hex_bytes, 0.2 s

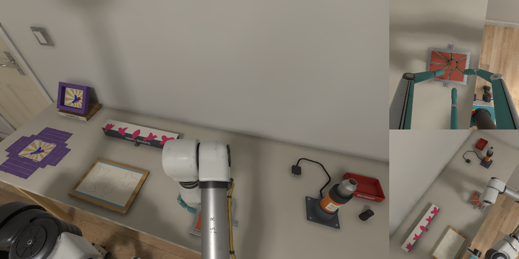R 7 627 250, 16 99 -1, -65 10 -75, 57, tips 0 -36 200, 30 18 200, -30 18 200. Base. Camera 721, -3 71 70, 100 4 0

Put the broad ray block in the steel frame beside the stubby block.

8707557A992F8888008C68007B27FE84481B8007BC81E800800800800
